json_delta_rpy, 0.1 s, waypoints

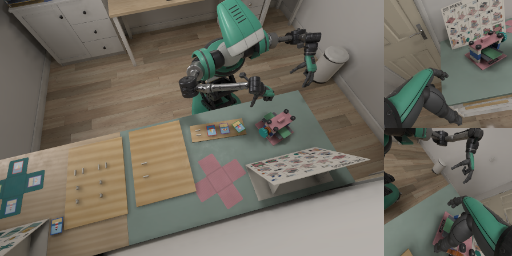R 512 -55 156, 10 1 -99, -10 100 0, 96, tips 15 -12 123, 24 105 124, 7 107 125, -10 40 66, -21 39 59. L 476 252 133, -1 -31 -95, -100 0 1, 96, tips 15 12 123, 24 -105 124, 6 -106 125, -10 -41 66, -21 -39 59. Base. Camera 881 -622 1021, -40 16 -90, 44 90 -4

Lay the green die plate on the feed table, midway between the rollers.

{"done": true}
